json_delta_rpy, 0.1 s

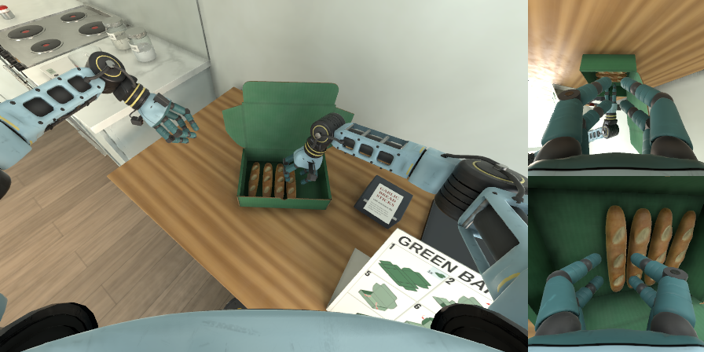R 524 -106 53, 1 25 -97, 4 97 25, 38, tips 19 -27 131, 19 27 131, -19 27 131, -19 -27 131. L 562 217 210, -3 -62 -79, 100 -4 0, 11, tips 19 14 131, 19 -14 131, -19 -14 131, -19 13 131. Base. Head 0 56. Camera 126 1 642, 56 0 -83, 0 -100 0

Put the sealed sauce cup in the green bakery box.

{"right": {"position": {"x": -7.5, "y": -15.7, "z": 16.5}, "rotation": {"roll": -0.3, "pitch": -0.1, "yaw": 1.2}, "grip": 0.56, "thumb": {"thumb_x": 0.0, "thumb_y": -3.5, "thumb_z": 0.0}, "index": {"index_x": 0.0, "index_y": 3.5, "index_z": 0.0}, "middle": {"middle_x": 0.0, "middle_y": 3.2, "middle_z": 0.0}, "ring": {"ring_x": 0.0, "ring_y": -3.5, "ring_z": 0.0}}}
